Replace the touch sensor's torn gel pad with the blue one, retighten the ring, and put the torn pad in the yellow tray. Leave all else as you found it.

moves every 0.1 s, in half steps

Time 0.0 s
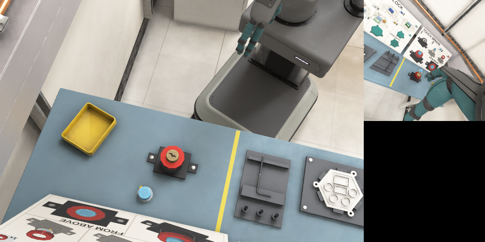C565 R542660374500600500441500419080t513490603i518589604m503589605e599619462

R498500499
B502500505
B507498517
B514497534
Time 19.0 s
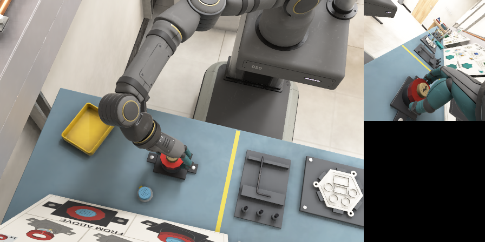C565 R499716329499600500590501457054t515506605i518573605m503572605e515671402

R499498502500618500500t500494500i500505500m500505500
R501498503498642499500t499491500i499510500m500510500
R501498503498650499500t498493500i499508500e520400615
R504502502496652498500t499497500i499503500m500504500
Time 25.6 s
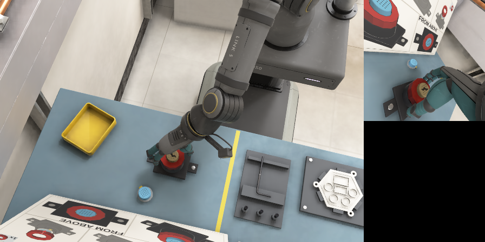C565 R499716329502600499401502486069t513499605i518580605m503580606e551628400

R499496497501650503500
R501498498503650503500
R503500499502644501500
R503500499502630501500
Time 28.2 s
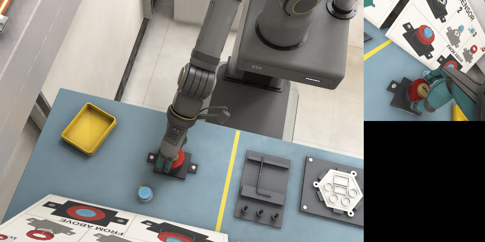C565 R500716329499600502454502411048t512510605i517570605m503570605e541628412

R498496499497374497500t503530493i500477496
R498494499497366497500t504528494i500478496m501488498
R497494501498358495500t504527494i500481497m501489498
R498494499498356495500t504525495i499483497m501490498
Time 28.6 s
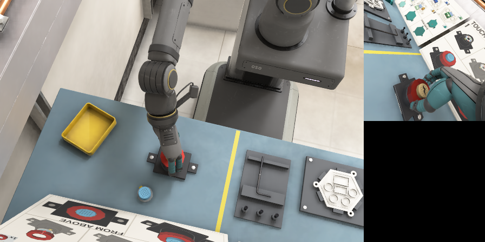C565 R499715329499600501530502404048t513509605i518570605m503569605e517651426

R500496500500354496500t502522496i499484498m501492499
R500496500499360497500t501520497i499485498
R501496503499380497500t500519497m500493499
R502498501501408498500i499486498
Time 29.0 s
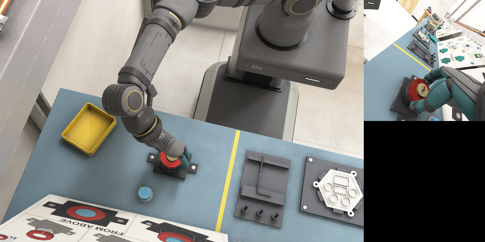C565 R499715329500600499588500452048t514509605i518570605m503569605e514668409

R502498501501446498500
Rt501522497i499484498m501492499
R499500502t501525495i499482497m501491498
Rt501527495
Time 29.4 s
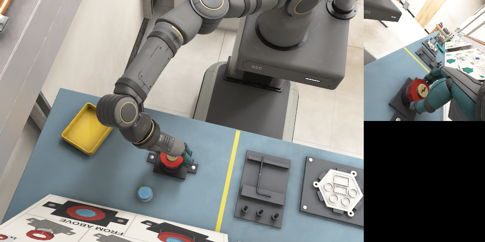C565 R499715329501600500595499468048t513508605i517570605m503569605e517670400

Rt502528494i499481497m501491498
hold
R500486500
R500464500
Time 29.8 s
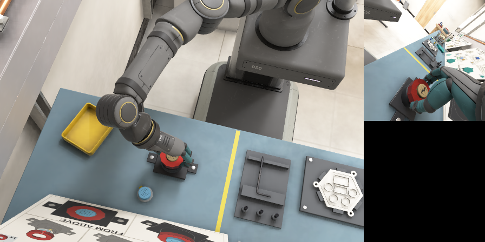C565 R499714329501600500594499467048t513509604i517570605m503569605e517670400

R495448507500506500500t502526495i500482497
R488442517500514500500t502524496i500483498e494478524
R471454542500534500500t501523496i499484498m501492499e478476571
R452470571500558500500t501522497e469472624
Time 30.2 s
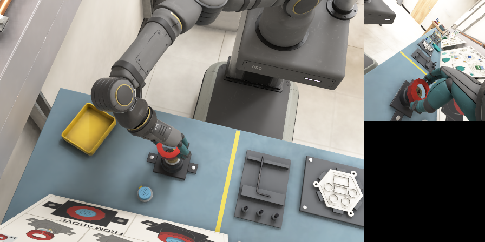C565 R496705333500600500590500457048t513509605i518570605m503569605e516667403

R439488591500574500500t501521497i499485498m500493499e471472653
R438504595500578500500
R450532576500564500500t501521497
R465566552500544500500t501522496
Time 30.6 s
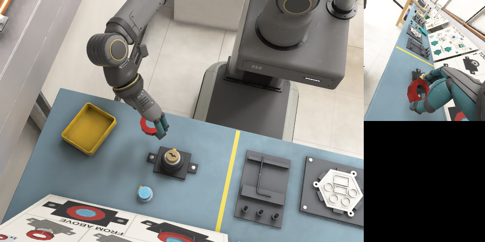C565 R487707348500600500565500424048t513508605i518570605m503569605e513662427

R481586529500524500500t501525496i499483498m501492499
R492590514t501526495i499482497m501491498
R498572504500504500500
R500552500
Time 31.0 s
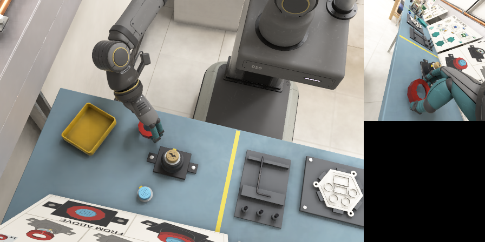C565 R485721350500600500559500419048t513508604i518569605m503569605e512666433

R500530500t501512499i500492499m500496499
R500516500t501500500i500501500m500501500
Rt500499500
Rt500499500i500502500m500502500
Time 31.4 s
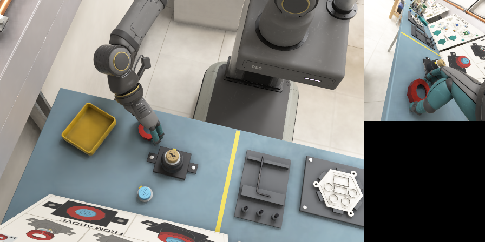C565 R485724350500600500559500419052t513506604i518571605m503570605e512668433

Rt500499500i500502500m500502500
Rt500497500i500503500m500504500
Rt500492500i500508500m500508500
Rt499493500i500506500
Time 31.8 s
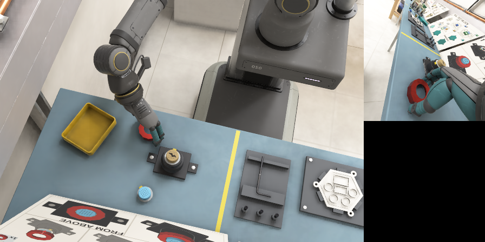C565 R485724350500600500559500419062t513502605i518577605m503576605e512668433

Rt499496500m501505500
hold
R501498498
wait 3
R501478498
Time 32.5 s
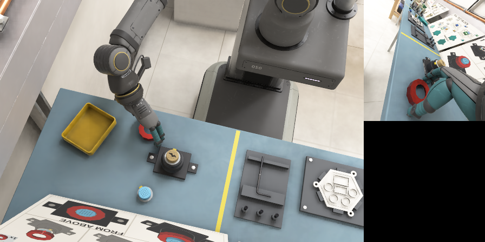C565 R485724350500600500559500419067t513499605i518579605m504579605e512668433

R501454498
R502426496500506500500
R505410493500516500500t500502500i500496500m500497500e512460507
R512408483500536500500t500508500i500491500m500492500
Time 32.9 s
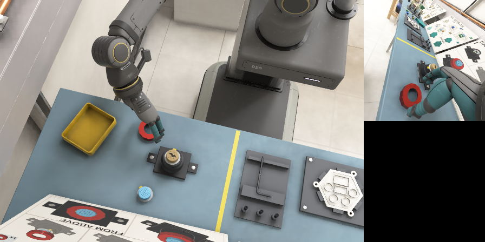C565 R485714350500600500557500418066t513499605i518578605m504579605e513663434

R521418472500558500500t500506500i500499500m500496500
R527446462500580500500t500511500i500493500m500497499
R530472456500596500500t500501500i500497500m500498500
R533492453498602499500t500504500i500495500m500495500
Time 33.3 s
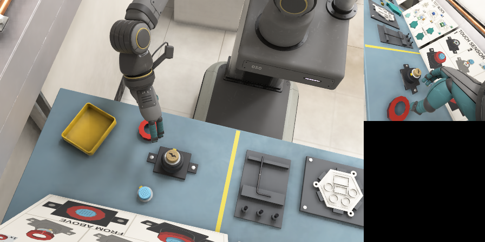C565 R489703345499600501520501402051t513508605i518571605m504573605e519650437

R534500451498606499500t500503500i500497500
R535504450498606499500t500505500i500496500m500498500
R534504451500606500500t501521497i499486498m500494499e622390398
R531500452499602502500t500503500i500497500m500498500e622416389
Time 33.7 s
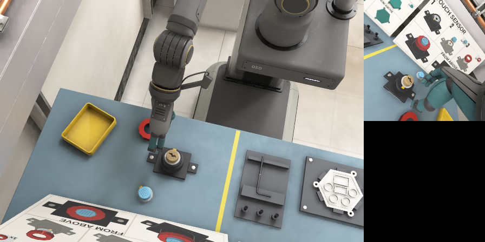C565 R495704336501600501460502408040t513514605i518565605m504569605e535630427

R528494455499596502500t500497500i500503500
R523490462497578503500
R516490472497558503500t500494500
R507494483498534504500
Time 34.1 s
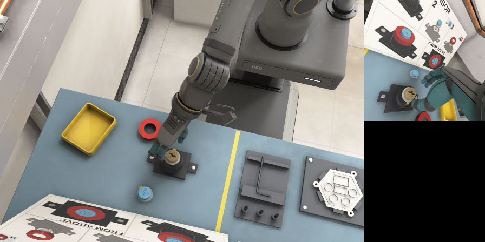C565 R499703330501600500424501435041t513513604i518567605m504567605e549624413

hold
hold
hold
hold
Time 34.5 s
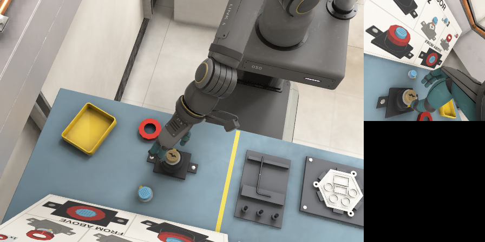C565 R499703329500600500418500443043t513511604i518568605m504567605e550624411

R502526501
R502548501t500504500i500497500m500497500
R502560501500502500500t500506500i500495500m500495500
R500552500
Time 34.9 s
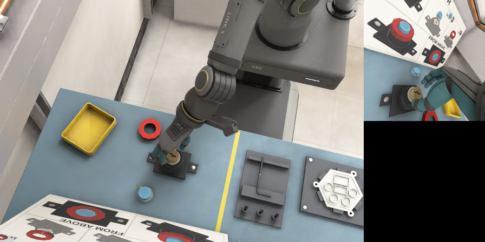C565 R499709329500600500418500443039t513514604i518565605m504565605e549625409

R499534502t500504500i500495500m500495500
R498518499500500500500t500504500i500496500m500495500
R498506499i500496500m500495500
Rt500504500i500496500m500495500
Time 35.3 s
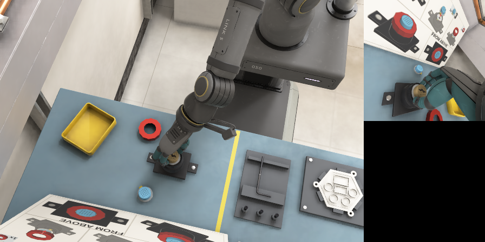C565 R499713329500600500417500444026t513519604i518559605m504558605e548626407

Rt500504500i500496500m500495500
Rt500504500i500496500m500495500
Rt500501500i500501500m500499500
Rt500504499i500498499m500499499
R500488500t500508498i500496499m500498499
R496464500500498500500
R472448499500488500500t500508498i500495499m500497499
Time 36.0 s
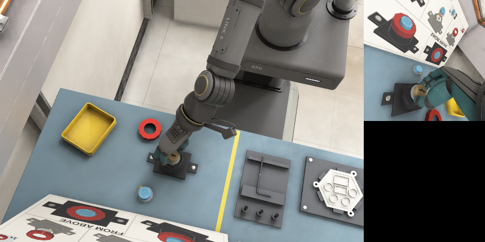C565 R499712329500600500418500443023t513521604i518557605m504556605e548625408

R436446497500472500500m500496499
R399462496501456498500e416540538
R373484496501446498500e382570541
R377516497498448499500e378588535
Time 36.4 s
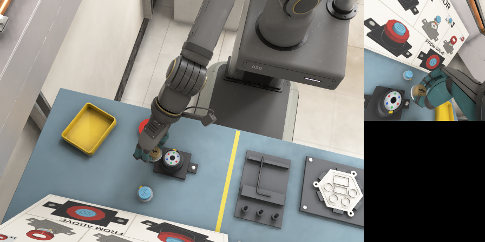C565 R486705329501600501431501428022t513522604i518557605m504556605e538630413

R402552500497458501500e400588520
R439580500497474501500e430574505
R471590501499486502500
R489580500
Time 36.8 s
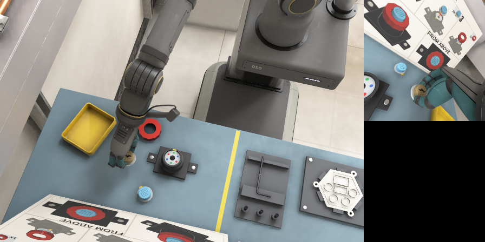C565 R473715329501600500446500416022t513522604i518557605m504556605e524643415

R498558499
R501536498t500504499i500497499m500498499
Rt500499500i500499500m500500501
R500508500i500501500m500501500
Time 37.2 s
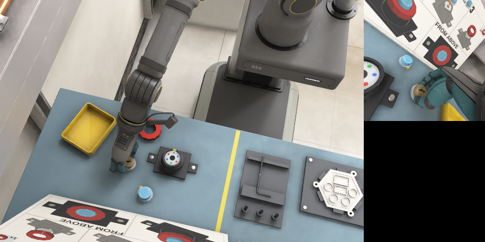C565 R472723329500600500447500415023t513521604i518557605m504556605e522646414

Rt500499500i500502500m500502500
Rt500498500i500503500m500503500
Rt500497500i500503500m500504500
Rt500493500i500507500m500511500
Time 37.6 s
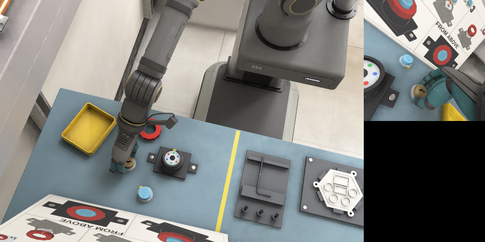C565 R472723329500600500446500416028t512518604i518560605m504558605e522646414

Rm500512499
Rm500507499
Ri499502500m500501500
R500490500
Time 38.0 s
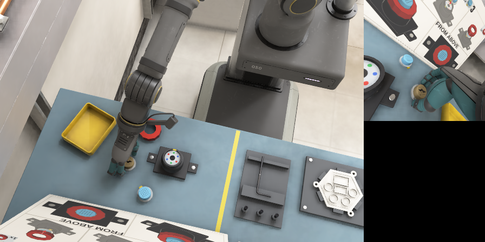C565 R472723329500600500446500416041t512513604i518566605m503568605e522646414

R503468499
R507446490500494500500m500499500
R520438467500480500500
R534444441500464500500t500499500i500502500m500501500
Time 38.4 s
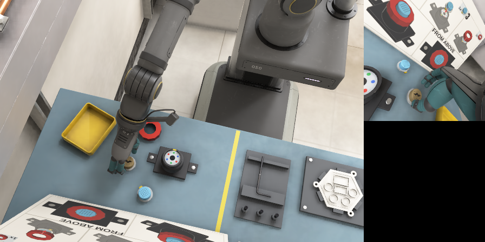C565 R473717327500600500449500414041t512512604i517566605m503566605e523645415

R549464416500448500500
R551482411500444500500t500499500
R544496423500452500500
R531500448500468500500
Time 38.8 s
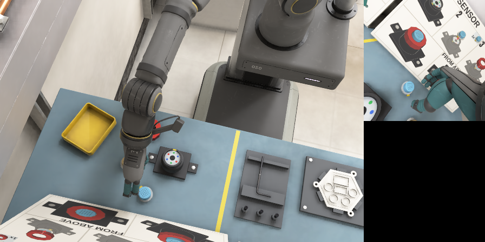C565 R481712313500600500476500403043t512512604i517568605m503567605e520652408

R516500472
R507500490500494500500
hold
hold
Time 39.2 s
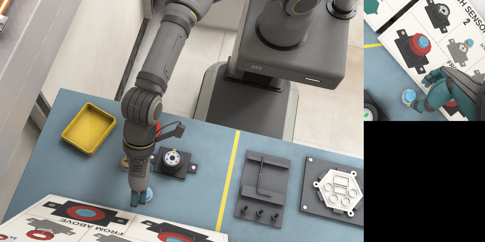C565 R483712310500600500484500401043t512512604i517568605m503567605e519655406

hold
R500514500
R501532498
R501548498
R500552500t500503500i500497500m500497500
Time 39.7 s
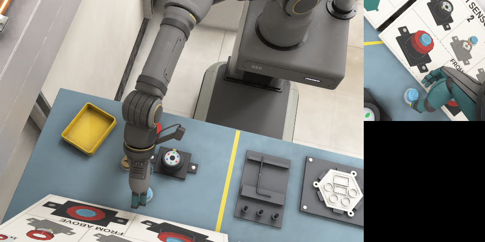C565 R483716310500600500484500401043t512512604i517568605m503567605e519656405

R500546500t500505500i500495500m500495500
R500536500m500495500e492520503
Rt500505500i500495500m500495500
R500510500t500504500i500496500m500495500
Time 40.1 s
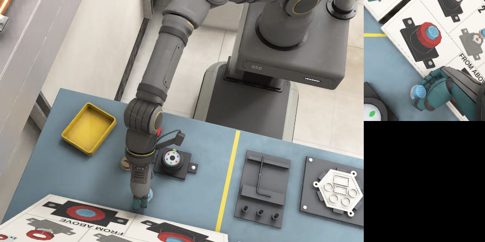C565 R483723310500600500484500401034t513516604i517563605m503562605e518660405

R500502500t500504500i500496500m500495500
Rt500504500i500496500m500495500
Rt500504500i500496500m500495500
Rt500499500i500496500m500499500
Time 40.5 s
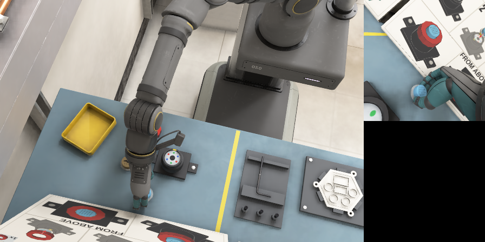C565 R483723310500600500484500401025t513520605i517558605m503558606e517660405

Ri500496500
Rt500502500i501500500m500498499
R500488500t501508499i500499500m500497499
R500468500t501507499
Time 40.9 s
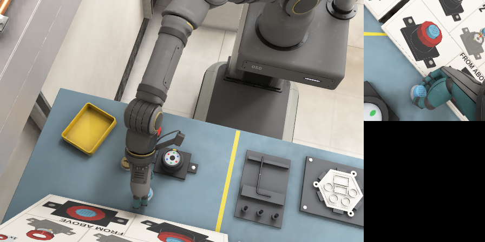C565 R483723310500600500484500401024t513520605i518557605m503556605e517660405

R502442501500502500500t500505499
R505420504500506500500i500497499
R513410514500518500500t500504499
R524414530500534500500t500505499i500496499
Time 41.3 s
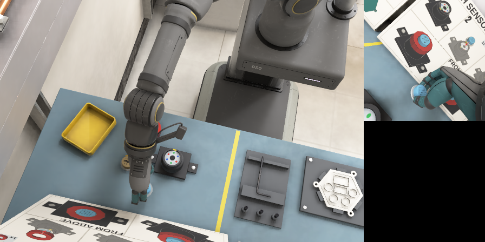C565 R484712311500600500480500402023t513521604i518557605m503556605e520654407

R540434548500556500500t500506499m500498499
R555464565500576500500t500507499i500496499m500497499
R562486574500586500500i500495499
R558498573501586498500t501508499e624402501
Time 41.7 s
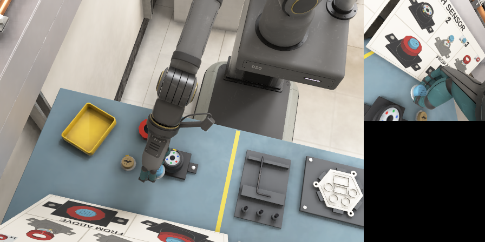C565 R492704320499600500446500416022t513521604i518557605m503556605e535633411

R545498563501574498500t501508498e601436498
R533498545500556500500i499495499e569462497
R520500528500536500500
R512500514
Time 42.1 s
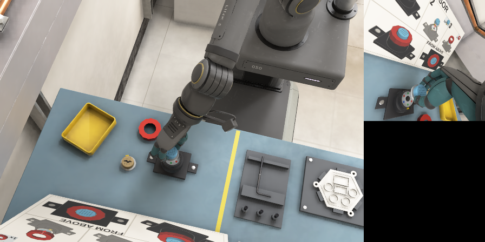C565 R499704329500600500419500441022t513521604i518557605m503556605e549624411

Rt501505499i500496499m500498500
hold
hold
R501518498
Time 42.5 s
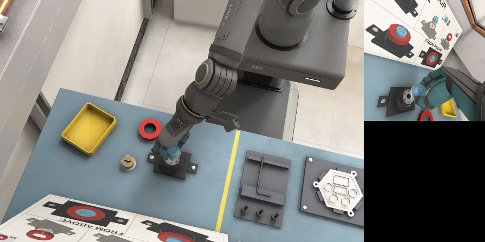C565 R499704329500600500418500443022t513521604i518557605m503556605e550624411

R501536498
R501546498
R498540499
R500526500
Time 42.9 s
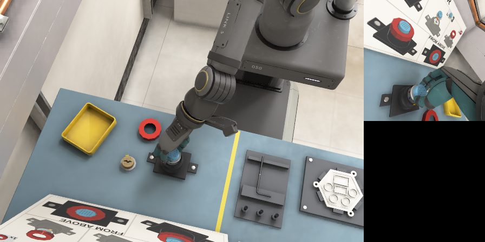C565 R499710329500600500418500443022t513521604i518557605m503555605e548625409

hold
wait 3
R498500499
hold
R496504500
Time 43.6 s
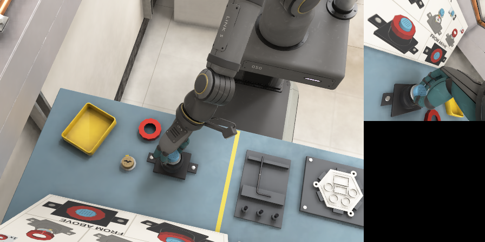C565 R499711329500600500418500443022t513521604i518557605m503555605e548625408

R497508501
R498512499
R500514500
hold
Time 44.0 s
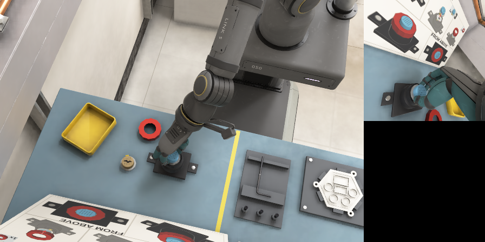C565 R499713329500600500418500443022t513521604i518557605m503555605e547626408

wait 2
Rt500505499i499497499
Rt500501500i500499500m500499500
Rt500499500i500501500m500501500
Rt500498500i500502500m500502500
Rt500498500i500502500m500503500
Rt500497500i500503500m500504500
Rt500494500i500507500m500509500
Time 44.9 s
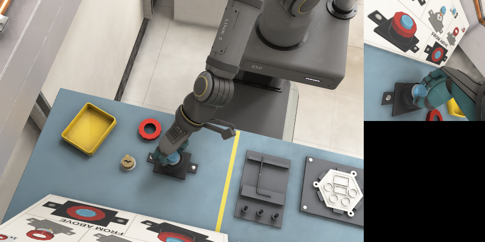C565 R499714329500600500418500443027t513518605i518559605m503557605e547626407

Rt500493500i500511500m500514500
Rt500494500i500512500
Ri500505500m500506500
Rt500499500i500499500m500499500
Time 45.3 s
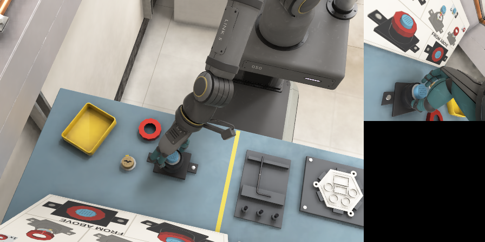C565 R499714329500600500418500443046t513512605i518570605m503570605e547626407

R500482500500498500500t500494500i500503500m500503500
R500464500t500489500i500509500m500509500
R493452510500482500500t500489500i500510500m500510500
R486456522501460498500t500499500i500501500m500501500
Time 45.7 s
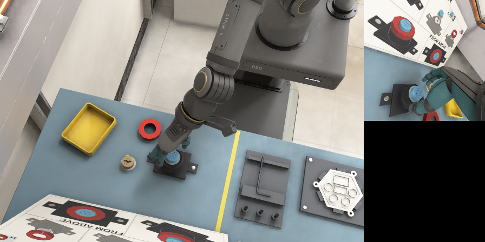C565 R499709329500600500419500441061t513503605i518576605m503576605e548625409

R475470539501432498500t500497500i500502500m500502500e456506581
R466484549501410498500t500496500i500503500m500503500e412536608
R460492557500396500500i500505500e379574631
R457492560497390501500
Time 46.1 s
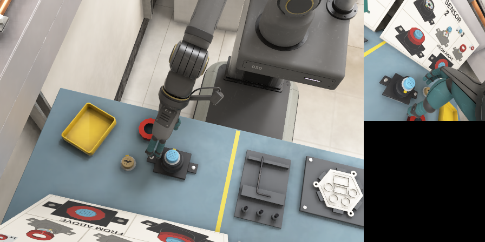C565 R495706337501600502453502412068t513499605i518579605m503579605e537629425

R456490562496390500500
R457494560496390498500
R462510553497402497500
R470530544499418497500
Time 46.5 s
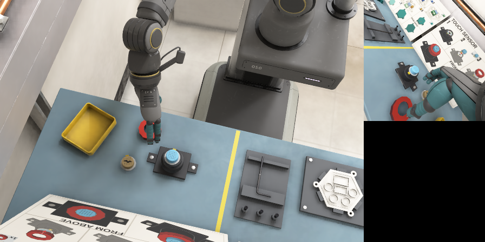C565 R489705346499600500506500400070t513498605i518581605m503580605e520649440

R481546529501446498500
R492550514
R498538506
R500522500500498500500
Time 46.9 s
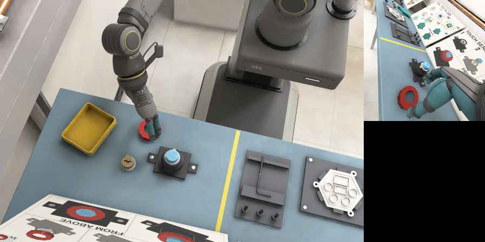C565 R485712351500600500536500407070t513498605i518581605m503580605e515658439

hold
hold
hold
R498514499
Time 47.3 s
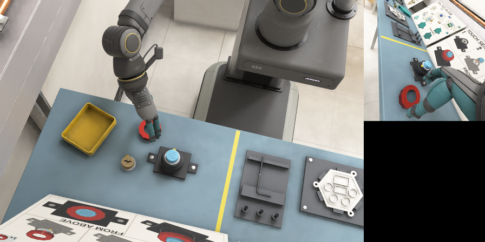C565 R485713351500600500536500407070t513498605i518581605m503580605e515659439

R498530499
R498548499
R501552498t500502500i500497500m500497500
R501548498t500508500i500492500m500491500e493524501
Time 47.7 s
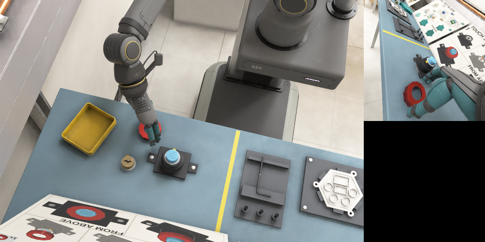C565 R485721351500600500536500407067t513499605i518579605m503579605e514662439

R501536498t500511500i500488500m500488500e495520502
R500522500t500511500i500489500m500489500e496514500
Rt500509500i500495500m500495500e497508501
Rt500505500i500496500m500499500
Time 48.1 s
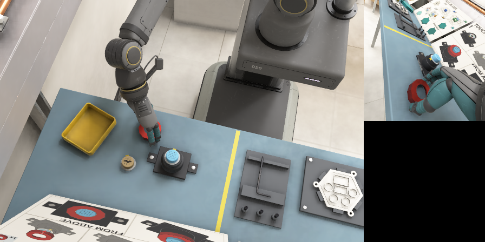C565 R485724350500600500536500407051t513506605i518571605m503570605e513664439

Rt501521498i499486499m501494499
Rt502535492i499477496m501488498
Rt503540489i499473494m501486497
Rt503541487i499472493m500484496
Rt503540488
R498490499t502537490i499474494m500485497
R501468498t502532492i499478495m501487497
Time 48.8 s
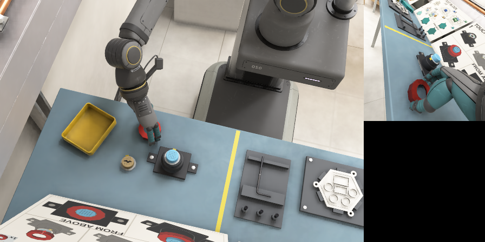C565 R485724351500600500536500407048t513508605i519569605m503569605e513664439

R502440496500496500500t501526495i499482497m501490498
R506414492500490500500t501519497i499486498m501492499
R514408478500474500500t500516498i499490499m501494499
R526418459500452500500t500513498i499491499
